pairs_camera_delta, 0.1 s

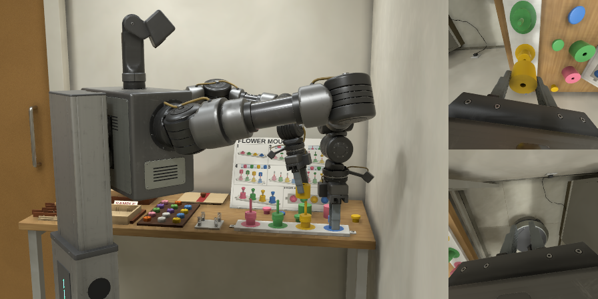R 298 200 1367, 1 98 17, -2 17 -98, 24. L 269 131 1719, 22 97 5, 46 -15 88, 49. Base. Camera 574, -1 -99 -17

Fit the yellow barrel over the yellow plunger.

R: position x=+0 y=+0 z=+1 | L: position x=+8 y=+26 z=+1 rotation rx=+0.1 ry=+0.0 rz=-0.3 grip=-4 | base forward=+0 left=+0 turn_left=+0.0
